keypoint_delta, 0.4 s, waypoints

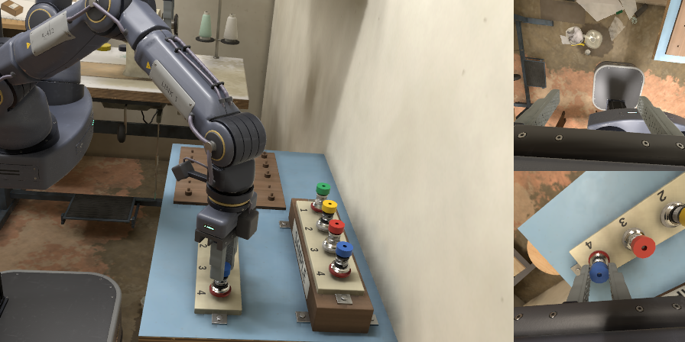R 2 534 695, 0 100 0, 43 0 90, 24. L -201 327 1464, 0 100 0, 9 0 -100, 110. Base. Camera 1451, 5 46 89, 99 -11 0

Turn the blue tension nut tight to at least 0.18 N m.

R499500500517499484485499516 L500500500500500500500500500 B500500500
